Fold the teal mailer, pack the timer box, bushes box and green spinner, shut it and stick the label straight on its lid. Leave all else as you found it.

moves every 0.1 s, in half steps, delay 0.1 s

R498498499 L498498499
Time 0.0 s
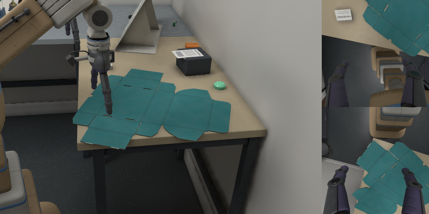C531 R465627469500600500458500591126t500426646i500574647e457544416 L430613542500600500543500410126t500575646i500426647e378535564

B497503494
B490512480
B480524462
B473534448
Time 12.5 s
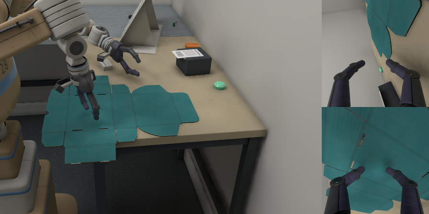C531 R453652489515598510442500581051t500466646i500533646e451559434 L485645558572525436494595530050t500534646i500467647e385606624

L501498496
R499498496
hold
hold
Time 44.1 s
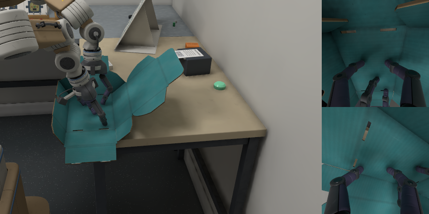C531 R459656487528594520443499582058t500462647i500537649e427568425 L451657511500598482599502516048t500530644i500466646e403572548

R496496499t500505499i500499499 L492516500499500504500t500506503
Ri500496498 Lt500507503i500502501
Ri500496498
Rt500501500i500497499 Lt500508503
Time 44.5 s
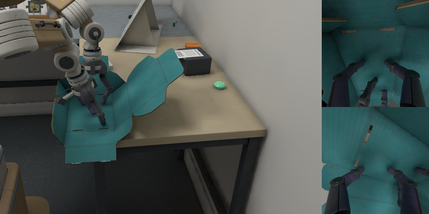C531 R458655486528594519443500582055t500465646i500536648e427567425 L451657511501598482599502517047t500530645i500466646e403571549

R498498501 Lt500509502
Li500502500
Lt500510502
hold
Lt500511502
hold
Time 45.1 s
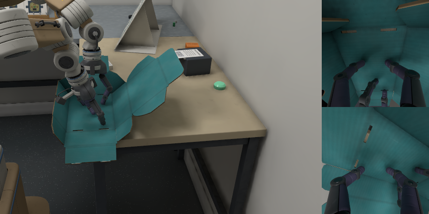C531 R458655487528594519443500582051t500466646i500534647e427567425 L451657511501598483599502517047t500531645i500467647e403571549

R497490497t500512500i500488500
R492470492e494478492 Lt500512503
R482452475506504508500t500512500i500487500e494468459
R470444451516508519500t500508500i500491500e497470410 Lt500513503
R459442429525512531500t500509497i500486495
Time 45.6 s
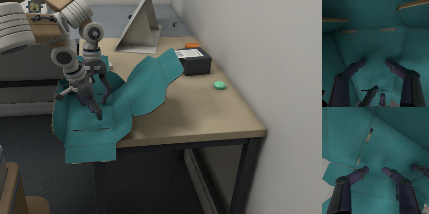C531 R456650485526594520444498583028t500478646i500523647e426563422 L451657511501598482599502517047t500531646i500467647e403571549

R453442419530516537500t500504500i500495500
R447454418529516539500t500509497i500486495 Lt500514502
R442468421525516538500t500519491i500474486
R434494429522516535500t500503499i500495498 Lt500515502i500500501
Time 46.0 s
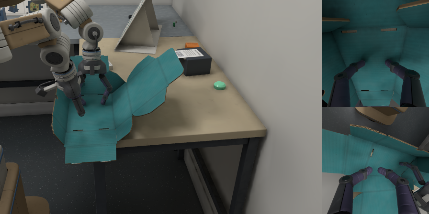C531 R448640472511593535454474585011t500485645i500513645e423562393 L451657511501598483599502517047t500532646i500468647e403571549

R424522436519518530500t500494504i500510505 Li500499500
R420542442516520527500t500493503e459552411
R425548449512518526500t500496502
R443552466509514521500
